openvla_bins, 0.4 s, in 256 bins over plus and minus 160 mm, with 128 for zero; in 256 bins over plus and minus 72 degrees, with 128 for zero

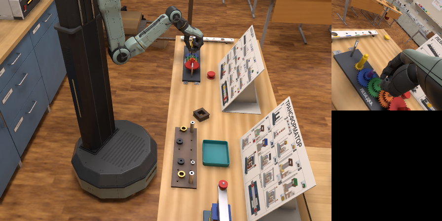R 154 -355 1843, 1 76 65, 96 -19 21, 5, tips 20 43 148, 31 65 150, 8 68 150, -14 51 68. Base. Camera 1053, 2 -75 -66

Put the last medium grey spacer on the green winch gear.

127 133 132 128 128 128 0 128 128 128 128 128 128 128 128 128 128 128 128 128 128 128
